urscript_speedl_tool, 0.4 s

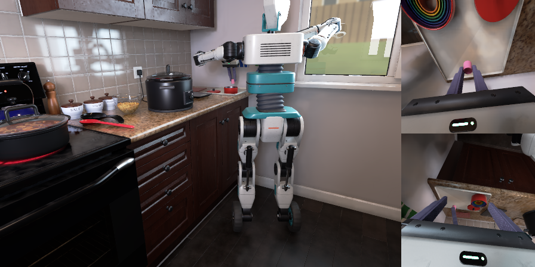R 444 142 1905, -54 77 34, -53 0 -85, 128. L 262 220 2114, 18 94 29, -84 0 54, 26. Base. Camera 1226, -1 31 95, 100 3 0

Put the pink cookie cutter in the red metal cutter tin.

speedl(in_tool([0.000, 0.000, 0.000, 0.00, 0.00, 0.00]), a=5) # right
rq_move(0) # right
speedl(in_tool([0.129, -0.048, -0.071, 0.00, 0.00, 0.00]), a=5) # left
rq_move(210) # left
set_base([0.000, 0.000, 0.000])
